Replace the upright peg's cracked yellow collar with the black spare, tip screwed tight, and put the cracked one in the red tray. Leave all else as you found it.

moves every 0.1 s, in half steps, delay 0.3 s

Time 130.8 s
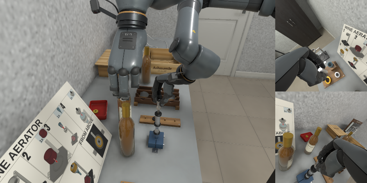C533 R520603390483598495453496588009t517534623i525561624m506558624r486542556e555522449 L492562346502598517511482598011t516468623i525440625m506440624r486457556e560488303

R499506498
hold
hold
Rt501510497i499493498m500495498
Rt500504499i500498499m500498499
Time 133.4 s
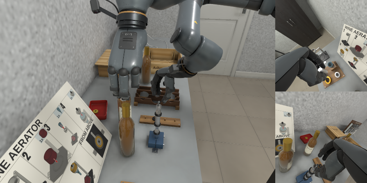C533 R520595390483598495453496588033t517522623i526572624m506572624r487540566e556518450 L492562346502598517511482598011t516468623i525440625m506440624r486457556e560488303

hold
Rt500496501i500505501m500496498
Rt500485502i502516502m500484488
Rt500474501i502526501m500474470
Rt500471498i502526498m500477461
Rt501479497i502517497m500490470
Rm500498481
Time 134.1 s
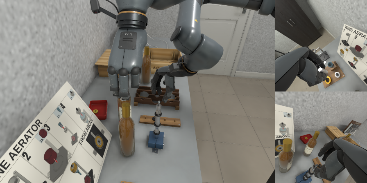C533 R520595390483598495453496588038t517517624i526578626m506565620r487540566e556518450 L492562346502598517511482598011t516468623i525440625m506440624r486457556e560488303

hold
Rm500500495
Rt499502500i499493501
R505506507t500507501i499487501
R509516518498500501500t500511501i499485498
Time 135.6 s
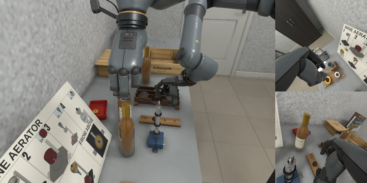C533 R528618411480598491450498587026t517517608i527575609m506544575r487540566e566525465 L492562346502598517511482598011t516468623i525440625m506440624r486457556e560488303

R480580533497500503500i500501501
R485572523497500503500i500501500
R492552514
R498530505
R500514500
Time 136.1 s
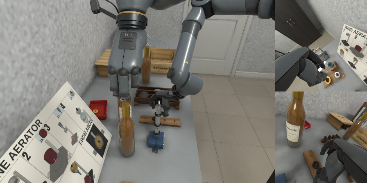C533 R523642422479597488449500586024t517519608i526574609m506544575r487540566e567535466 L492562346502598517511482598011t516468623i525440625m506440624r486457556e560487303

hold
hold
hold
R500502500
R500506500
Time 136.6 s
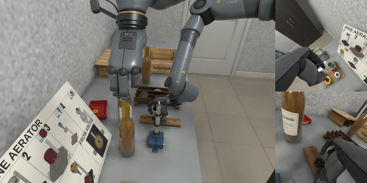C533 R522650424478597487449500586024t517519608i526574609m506544575r487540566e567540464 L492562346502598517511482598011t516468623i525440625m506440624r486457556e560487303

R500510500
R498510501
R500512500
R500512500
R500510500
R500498500
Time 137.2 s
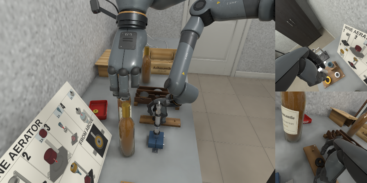C533 R521652424478597487449500586024t517519608i526574609m506544575r487540566e567541463 L492562346502598517511482598011t516468623i525440625m506440624r486457556e560487303

R501498502
hold
hold
hold
hold
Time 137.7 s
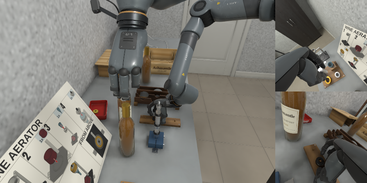C533 R521653424478597487449500586024t517519608i526574609m506544575r487540566e567542463 L492562346502598517511482598011t516468623i525440625m506440624r486457556e560488303

Rt500504500i500496500
Rt500505500i500495500
hold
Ri500495500
Rt500502500i500495500
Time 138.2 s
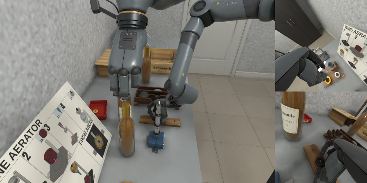C533 R522653424478597487449500586023t517519608i526573609m506544575r487540566e567542463 L492562346502598517511482598011t516468623i525440625m506440624r486457556e560487303

Rt500502500i500495500
Rt500503500i500495500
Rt500503500i500495500
Rt500500499i500499500
R500502500t500502499i500498498m500500498r500500499
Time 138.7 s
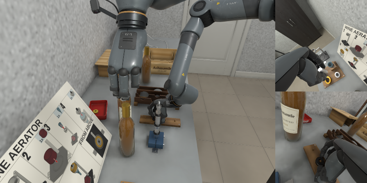C533 R522653424478597487449500586014t517524608i526565609m506544575r487540566e567542463 L492562346502598517511482598011t516468623i525440625m506440624r486457556e560487303

Rt501503499m500500497r500500497
Rt500501500i500499499m500500497
Rt500502500i500497500m500500497r500500497
Rm500500497r500500497
Ri500496499m500500497
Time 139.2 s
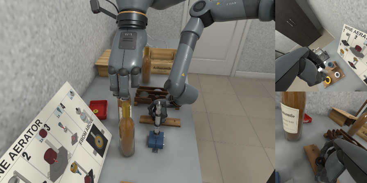C533 R521653424478597487449500586011t517526607i525564608m506544573r487540565e567542463 L492562346502598517511482598011t516468623i525440625m506440624r486457556e560487303

Rt500502499m500500497r500501498
Rt500503499i499495498m500500497r500501498
Rm500500497r500501498
R500502500t501504498i500494497m500500497r500501498
Rr500501498
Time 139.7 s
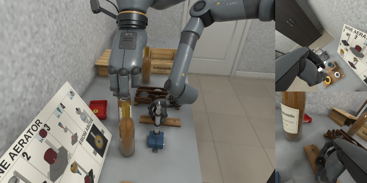C533 R521653424478597487449500586011t517527608i525564609m506544568r487540561e567542463 L492562346502598517511482598011t516468623i525440625m506440624r486457556e560487303

Rm500501498r500501498
R500496500r500501498
R500486500
R500472500t501502499i500495498
R499456498t501501500i500497499m500500501r500500501
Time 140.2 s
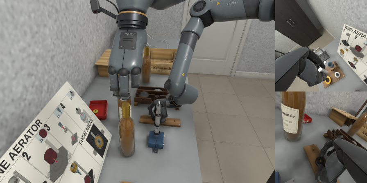C533 R522653424478597487449500586011t517527607i525564609m506545564r487542557e567542463 L492562346502598517511482598011t516468623i525440625m506440624r486457556e560487303

R499444496t500501499m500499502r500499502
R500434489m500499503
R499428481r500499502
R500420470500502500500i500496498
R498416460t501502499i500495498m500500499 Lt503490497m500503498
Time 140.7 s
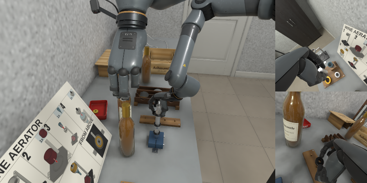C533 R521642424478597487449500586011t517527608i525564609m506544565r487542558e568536466 L492562346502598517511482598011t516468623i525440625m506440624r486457556e560487303

R498414454500502500500t501503499i500494498r500501499
R499414451500504500500t501504498m500501498r500501498
R499412449i500494497m500501498
R498414448499502498500r500500498
R499416445500504500500
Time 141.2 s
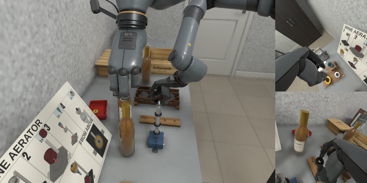C533 R521619414477596487451500587010t517527608i525563609m506544566r487542559e568525467 L492562346502598517511482598011t517468623i525440625m506440624r486457556e560488303

R499430439
R499462432500502500500e464490449
R497490439
R498512465t501503499i500495498
R500520489t501501499i500497498
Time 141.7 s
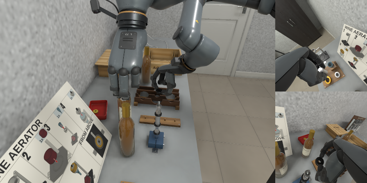C533 R521598398477596488453500588011t517527608i525563609m506545564r486542556e563517461 L492562346502598517511483598011t517468623i525440625m506440624r486457556e560487303

Rm500499501r500500502
R501502502i500497499m500499502
Rm500499503r500499503
hold
R499502498
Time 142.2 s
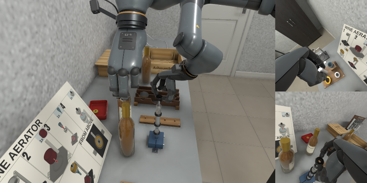C533 R520600391477597488454500589011t517527608i525564609m506545564r487542557e558519453 L492562346502598517511482598011t517468623i525440625m506440624r486457556e560487303

R500506500
R501510502
R501512502
R503512501499502498500 Lt501490497m500502499
R502510499
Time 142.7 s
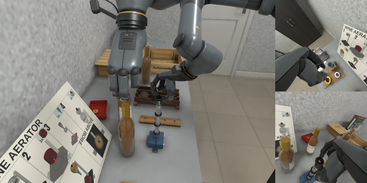C533 R520601391477597488453500588010t518527608i525564609m506544567r487541560e558519453 L492562346502598517511482598011t517468623i525440625m506440624r486457556e560487303

R499508498500500500500
R500510500
R500510500
R500508500
R500508500
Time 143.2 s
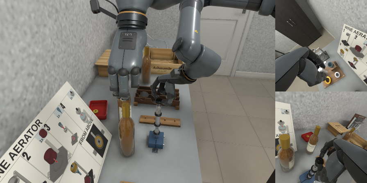C533 R520604391477597488454501589010t518527608i525564609m506544567r487541560e558521453 L492562346502598517511482598011t516468623i525440625m506440624r486457556e560487303

R500508500
R500508500
R500510500
R500508500
hold
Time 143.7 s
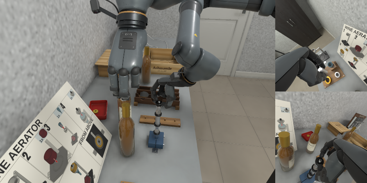C533 R520606391477597488454500589010t518527608i525564609m506544567r487541560e557522452 L492562346502598517511482598011t516468623i525440625m506440624r486457556e560487303

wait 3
Rt500501500i500499500
Rt500499500i500501500
hold
Rt500498500i500502500
Rt500497500i500503500
Rt500494500i500507500m500500501r500500501
Rt500493501i501508500m500500504r500499504
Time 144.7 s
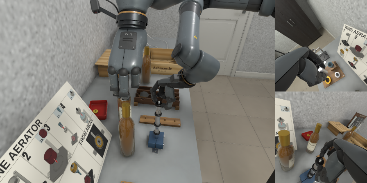C533 R520607391477597488454500589012t517526608i526565609m506544567r487541560e557523452 L492562346502598517511482598011t516468623i525440625m506440624r486457556e560487303

Rt500496500m500500506r500499505
Ri500502500m500500505r500499505
Rm500500504
R500490500r500500502
R500476500
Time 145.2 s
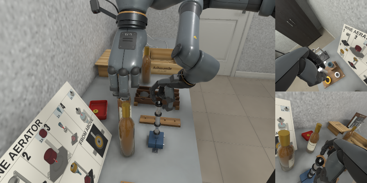C533 R520607391477597488454501589024t517519608i526574609m506544572r487540564e557523452 L492562346502598517511482598011t516468623i525440625m506440624r486457556e560487303

R503460501
R503448503
R505442519
R509442537
R516452562
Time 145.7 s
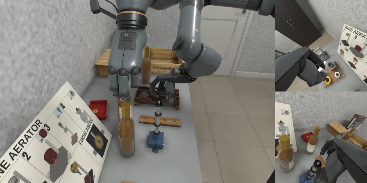C533 R520601392477597488454501589023t517519608i526574609m506544575r487540566e558520453 L492562346502598517511482598011t516468623i525440625m506440624r486457556e560487303

R523468585 L501500504
R527476597 L506504511
R528480599 L515510522
R526480599 L528520543498502501500
R526480599 L537530561497504503500
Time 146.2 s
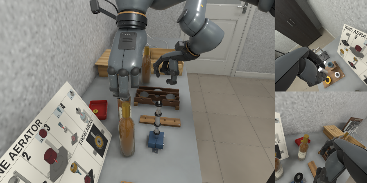C533 R524588407477597487454501589023t517519608i526574609m506544575r487540566e569511467 L492562346502598518511482598011t516468623i525440625m506440624r486457556e560487303

R526480599 L546538575497504503500
R528480600 L552542583496504501500
R528478600 L553544587496504501500e498514565
R526480599 L553544585497504503500e502516570
R526490599 L553544585497504503500
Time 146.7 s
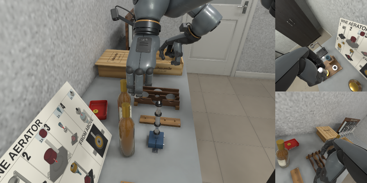C533 R532583435478597487454501589023t517519608i526574609m506544575r487540566e599504484 L501570361501599515514485598011t516468623i525440625m506440624r486457556e559489310

R526502595 L551544581496504501500
R521522580 L544548573
R514542561 L535554560498502501500
R506544534 L519548534
R502534510 L506536511
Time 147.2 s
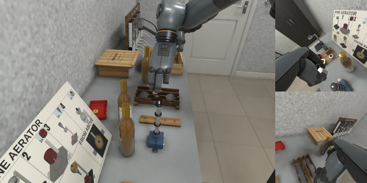C533 R539581462478597487454501589023t517519608i526574609m506544575r487540566e632501486 L516582384500599511518489598011t516468623i525440625m506440624r486457556e559495329

R501516497 L499518498m500502500
hold
R501498497
Lm500503499
hold
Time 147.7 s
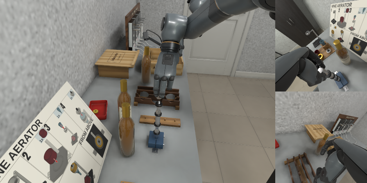C533 R540589468478597487454501589023t517519608i526574609m506544575r487540566e634500485 L519592391499599510518490598011t516467623i525440625m506440624r486457556e559503337

hold
hold
R500500500
R500500500
hold
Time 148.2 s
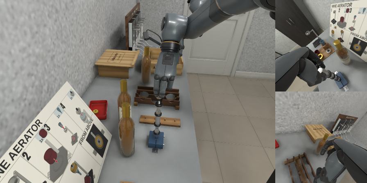C533 R540589468478597487454501589023t517519608i526574609m506544575r487540566e634500485 L519592391499599510518490598011t516468623i525440625m506440624r486457556e559503337

hold
hold
L500504500498500501500
L502508499
L502512499496500499500
L500510500
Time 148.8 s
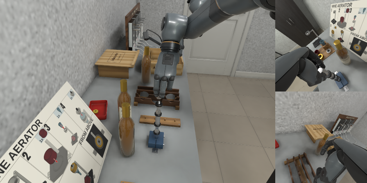C533 R540589468478597487454501589023t517519608i526574609m506544575r487540566e633500485 L519592391499599510518490598011t516468623i525440625m506440624r486457556e559503337

L500510500
L500510500e502500506
Re505506502 L500510500
L500508500
L500510500
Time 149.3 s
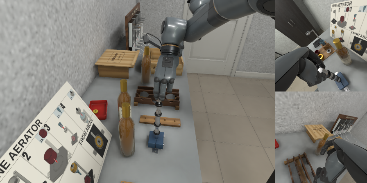C533 R540589468478597487454501589023t517519608i526574609m506544575r487540566e633500485 L520595391500600508518493598011t516468623i525440625m506440624r486457556e559505339

L498508501
L500500500t503489497i499511496m500504498
Lt503488497
hold
L499500503
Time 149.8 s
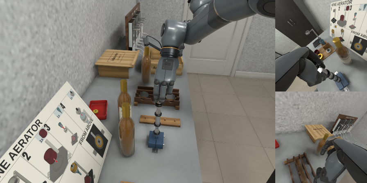C533 R541589468478597487454501589023t517519608i526574609m506544575r487540566e634501486 L520597390499600508518493598011t516467623i525440625m506440624r486457556e559506340

hold
hold
Lt503485495i499513495m500505498r500500501
Lt503480493i499515494m500508497e488522485
Le480540469
Le480548469
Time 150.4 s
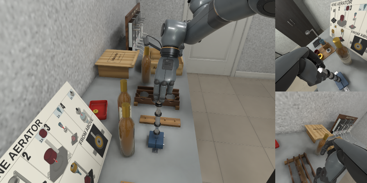C533 R540589468478597487454501589023t517519608i526574609m506544575r487540566e634501486 L520596390499600508518492598011t516467623i525440625m506440624r486457556e559506339

Le483552472
L500502500500502500500e486554473
L498502501500510500500e491536476
L498500501500522500500
L498500501501540502500
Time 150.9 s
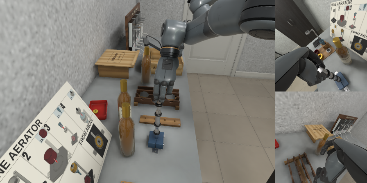C533 R540589468478597487454501589023t517519608i526574609m506544575r487540566e634501486 L520596390500600508519492598010t516466623i525440625m506440624r486457557e555516333

L498500501501558502500
L497502503500580500500
L497502503500598500500e492466443
L497500503500606500500
L495502504500608500500e497470429
